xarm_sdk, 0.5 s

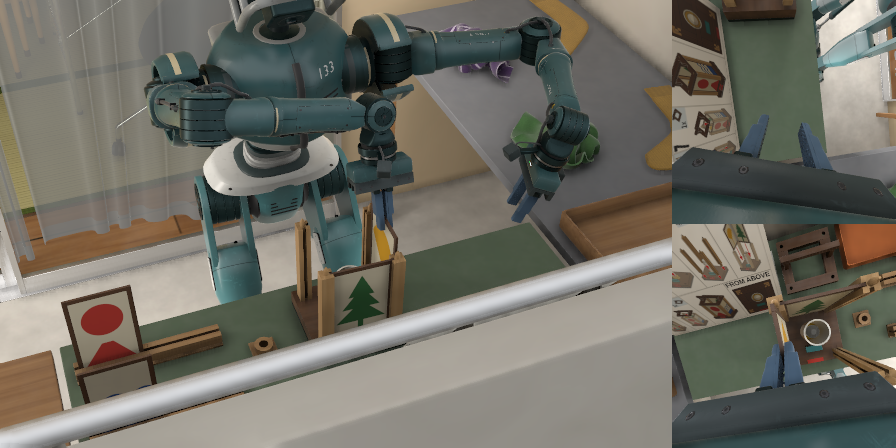R 396 71 252, 33 -1 -94, -4 -100 0, 4. L 384 361 188, -12 -32 -94, -94 34 0, 42. Base. Camera 1559 -474 1378, -70 27 -66, 36 93 0
right.set_servo_cartesian([396.3, 70.5, 252.4, 180.0, -19.2, -2.1])
right.set_gripper_position(30)
left.set_servo_cartesian([383.8, 360.6, 188.3, 179.8, -19.8, -109.9])
left.set_gripper_position(327)
base.move(0.0, 0.0, 0.0)

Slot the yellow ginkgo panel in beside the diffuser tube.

right.set_servo_cartesian([396.3, 70.0, 208.6, 180.0, -19.2, -2.1])
right.set_gripper_position(0)
left.set_servo_cartesian([383.9, 360.6, 188.3, 179.8, -19.8, -109.9])
base.move(-0.2, -0.1, 0.0)
